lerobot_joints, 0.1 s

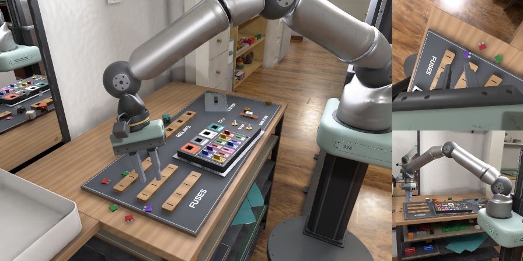R joints 47 56 2 65 13 68 98, 519 -415 96, 6 27 -96, 51 -83 -20, 26. Torso joints 481. Base. Camera 948 -71 521, -77 -41 -49, -47 88 0
{"j1.pos": 46.7, "j2.pos": 55.9, "j3.pos": 2.1, "j4.pos": 65.1, "j5.pos": 12.8, "j6.pos": 68.1, "j7.pos": 98.4, "grip.pos": 24, "t1.pos": 481.3, "forward.pos": 0.0, "left.pos": 0.0, "turn_left.pos": 0.0}

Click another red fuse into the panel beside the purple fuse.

{"j1.pos": 48.8, "j2.pos": 61.7, "j3.pos": 5.9, "j4.pos": 56.9, "j5.pos": 15.4, "j6.pos": 67.9, "j7.pos": 91.6, "grip.pos": 24, "t1.pos": 481.2, "forward.pos": -0.1, "left.pos": 0.0, "turn_left.pos": 0.0}
